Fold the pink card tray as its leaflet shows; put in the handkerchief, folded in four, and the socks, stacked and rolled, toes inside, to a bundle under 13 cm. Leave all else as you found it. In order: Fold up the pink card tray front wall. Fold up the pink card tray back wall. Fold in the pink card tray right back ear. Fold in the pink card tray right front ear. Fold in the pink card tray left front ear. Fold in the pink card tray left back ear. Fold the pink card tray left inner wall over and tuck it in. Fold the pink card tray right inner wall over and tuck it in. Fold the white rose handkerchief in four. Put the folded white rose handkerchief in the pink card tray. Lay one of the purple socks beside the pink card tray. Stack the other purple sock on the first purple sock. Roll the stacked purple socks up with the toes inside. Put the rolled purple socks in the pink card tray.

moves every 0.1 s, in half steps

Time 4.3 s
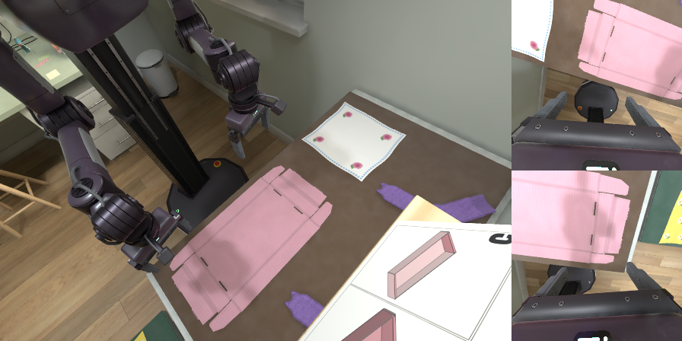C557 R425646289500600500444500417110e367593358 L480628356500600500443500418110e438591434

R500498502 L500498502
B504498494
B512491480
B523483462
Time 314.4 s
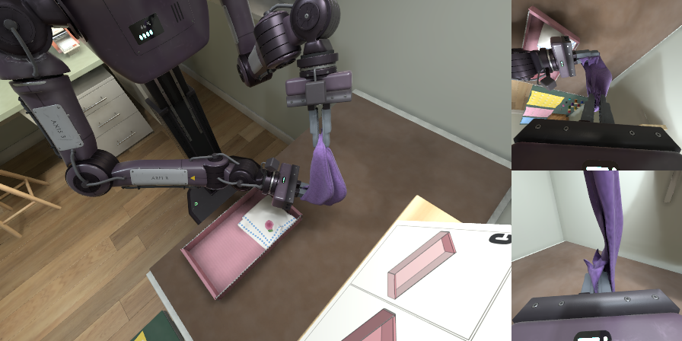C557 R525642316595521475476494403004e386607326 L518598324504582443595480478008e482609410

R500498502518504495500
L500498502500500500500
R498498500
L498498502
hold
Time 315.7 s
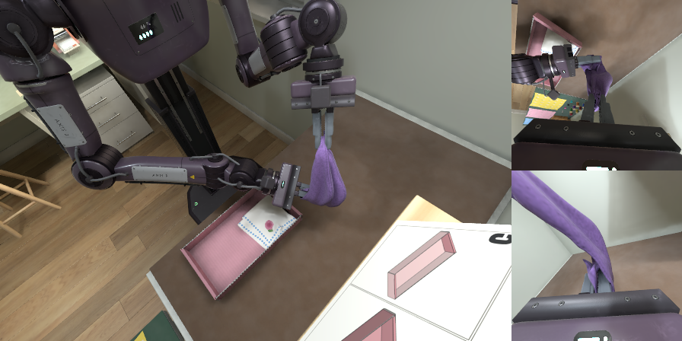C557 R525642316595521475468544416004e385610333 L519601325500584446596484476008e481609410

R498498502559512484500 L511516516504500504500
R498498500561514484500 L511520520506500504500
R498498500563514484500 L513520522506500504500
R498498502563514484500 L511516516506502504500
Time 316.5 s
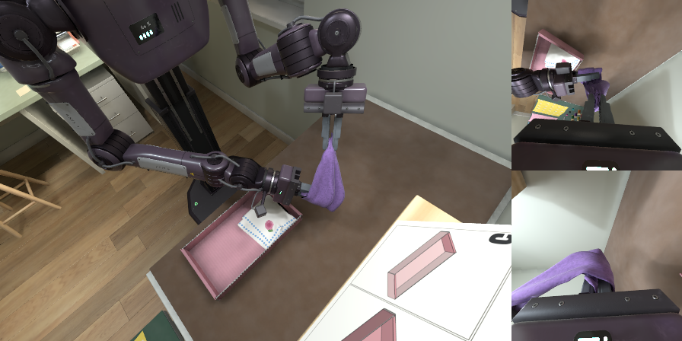C557 R525642316595521475478598498004e385615349 L524609330495588452596491474008e481609410

R498498502563514484500 L500518506504502502500
R498498500563514484500 L498520508504500502500
R498498500563514482500e513500530 L498520510504500502500
R498498502565514482500 L500522512
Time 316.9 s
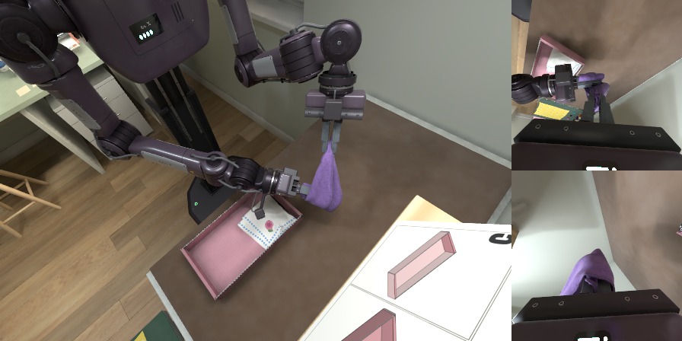C557 R525642316595521475493588546004e388615357 L524614331493589455596494473008e480610411

R498498500563514484500 L498524512502500500500
R500498502561514484500 L496522508504500502500
R500498502559512484500 L498516502
R498500502556512486500 L498514500502500500500
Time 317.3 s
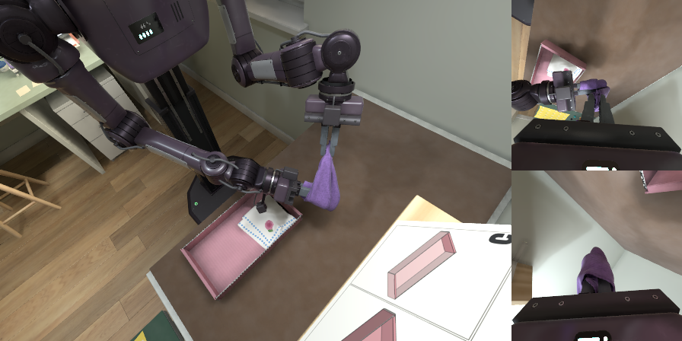C557 R525642317595521475507562578004e391615366 L524618333492590457596495473008e478610412

R498498500552512488500 L496514502502500500500
R498498500546510488500e512498512 L494514502502500500500
R498498502542508487500 L494514502502500500500
R498498500534508491500e504500498 L496512502
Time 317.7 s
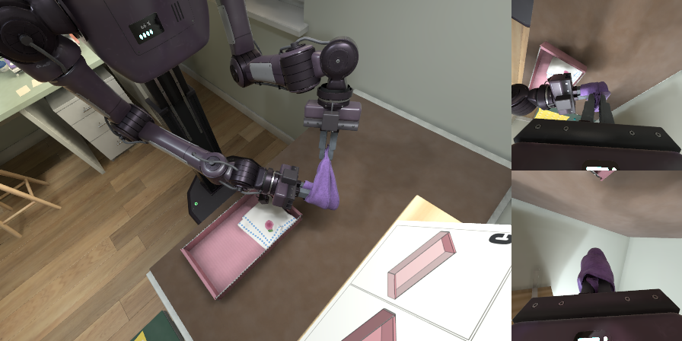C557 R525642317595521476520522596004e394614371 L524622333492591458596496473008e476611413

R498498500526506493500e496502488 L496508502502500502500
R498498500514504496500
hold
hold
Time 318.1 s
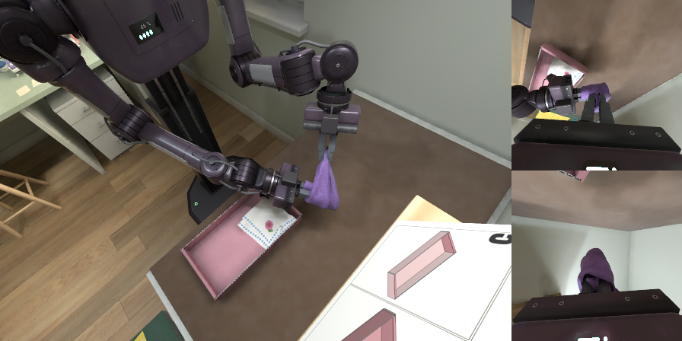C557 R525642316595521475523509597004e393614370 L524624332491591459596497473008e476611413

hold
hold
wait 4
Le508498498
Le520498501
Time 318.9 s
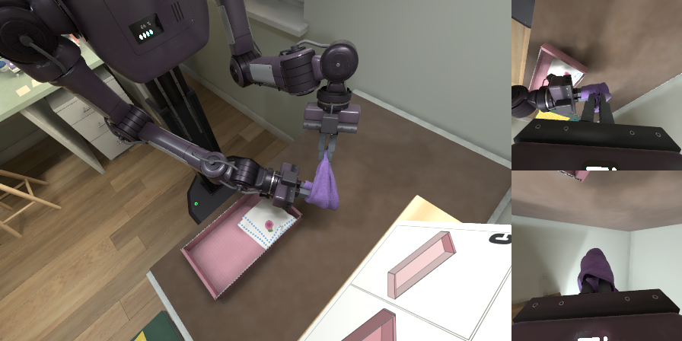C557 R525642316595521475523510597004e393614370 L524624333491591459596497473008e477611413

Le528496501
Le530496501
R500494500 L498500502e522496499
R498486494 L498502504498500500500
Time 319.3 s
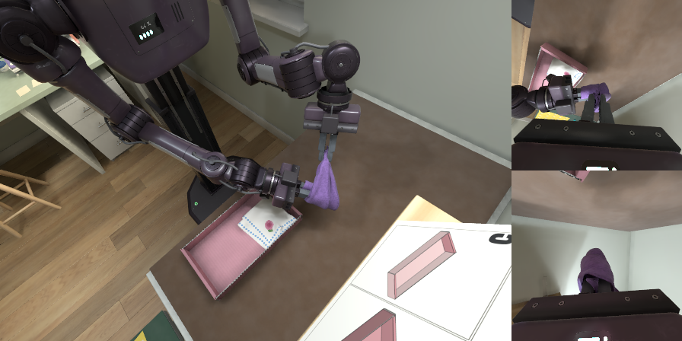C557 R525641316595521475523510597004e393614370 L524624333492591459596497473008e482610414

R498476490 L498504504
R500468490 L496506504498500502500
R502466490 L496506504496500504500
R502466494502500498500e504500490 L498506504496498504500
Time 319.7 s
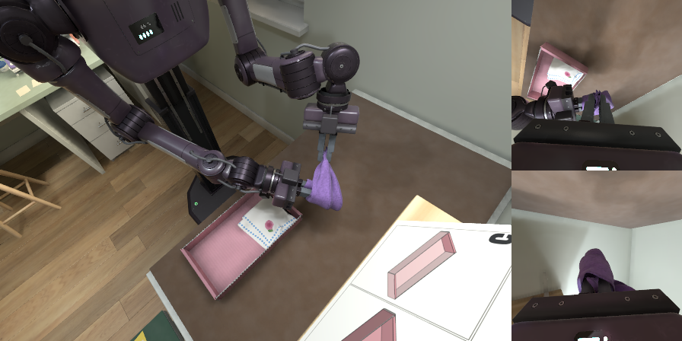C557 R526636314595521475523510597004e394614369 L523625333491590457596497473008e479611414

R502468498 L498506502
R502474502500500500500 L498506500496498502500
R504478506 L496504500e490498490
R502480508 L496502500496500504500e500498492
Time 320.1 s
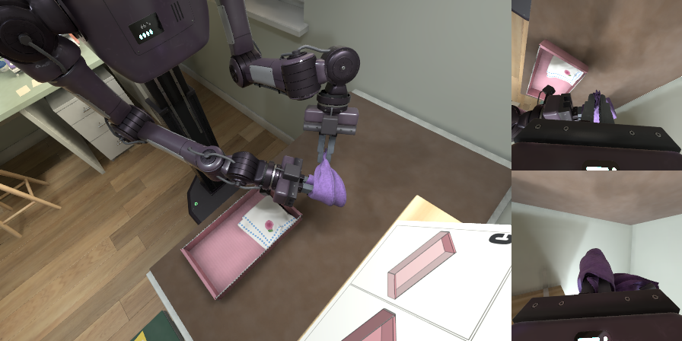C557 R527630314595521475523509597004e394614369 L523627333489588454597498474008e476611412

R502484508 L498502500e502498492
R502488508e500502492 L498502500498498502500e500498492
R502488508e498502488 L498502500e500496494
R500492506 Le500498494
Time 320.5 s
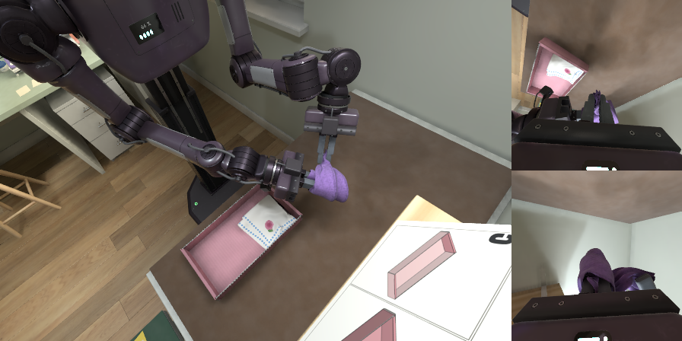C557 R527627316595521475523509597004e394615369 L523628333488587452597500475008e476610412

R500494504 L496498500500500502500
hold
R498498502
hold
hold
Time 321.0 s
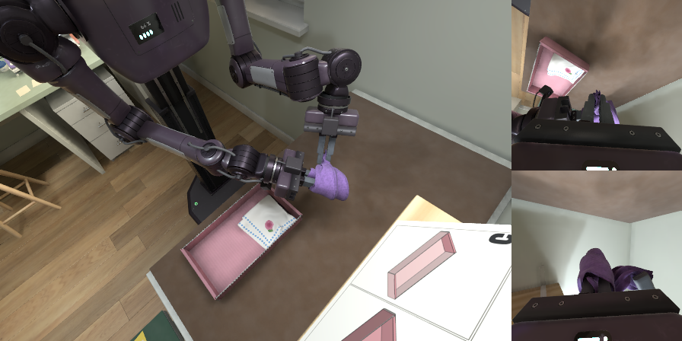C557 R528627316595521475523509597004e394615369 L523628333487587452597500475008e476610411

hold
hold
L498500502498500500520
hold
hold
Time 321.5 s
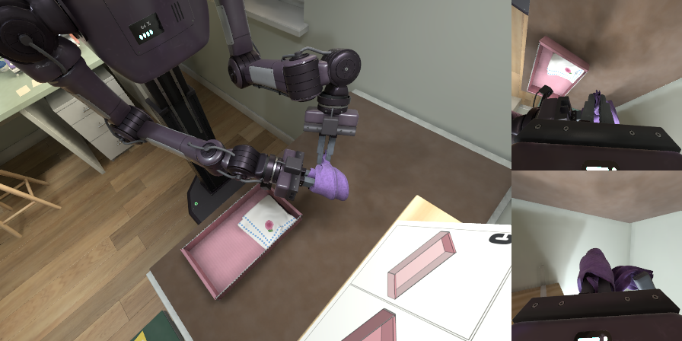C557 R527627316595521475523509597004e394615369 L523628333487587452597500475011e475610411

hold
hold
hold
L500496502500500498505
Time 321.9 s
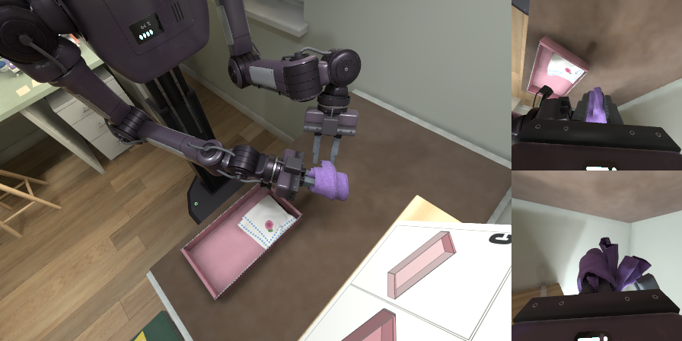C557 R527627316595521475523509597004e394615369 L523628333487587452597500475033e475610411

L502492508
L502488514502500498505
L505484520
L511480524500500500506
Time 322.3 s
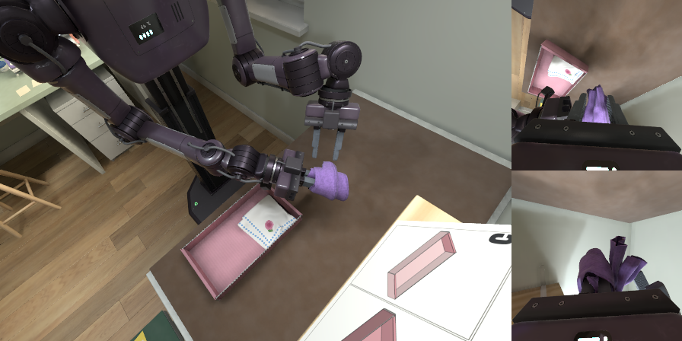C557 R527627316595521475523509597004e394615369 L524625336488587453597499475043e478611414

L513478530500500500500e509504516
L513476536502500498506e501504516
L515478539e500504514
L517482539502500498506e500502510
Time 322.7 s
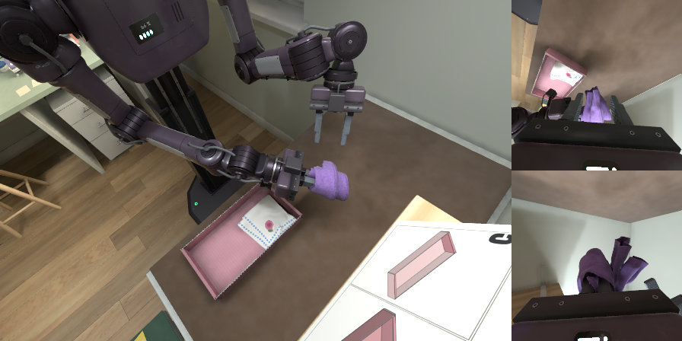C557 R527627316595521475523509597004e394615369 L528620344489588453597499475055e479612418

L517488537e502502510
L515490531500498498504e498502506
L511494524e492502502
L507496518502500498500e490500498
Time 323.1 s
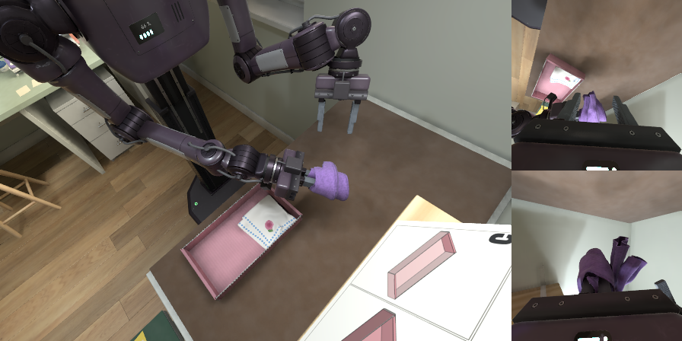C557 R528627316595521475523509597004e394615369 L532619350491588454597498476060e478613420

L502496510
L498498504
hold
hold
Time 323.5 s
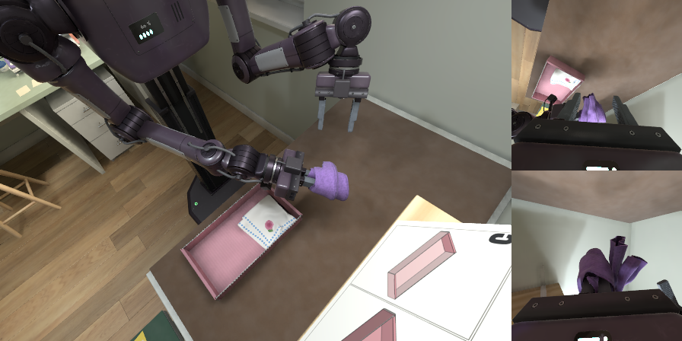C557 R527627316595521475523509597004e394614369 L532619351491589455597497475060e478613420

L498498500
hold
hold
L498496498
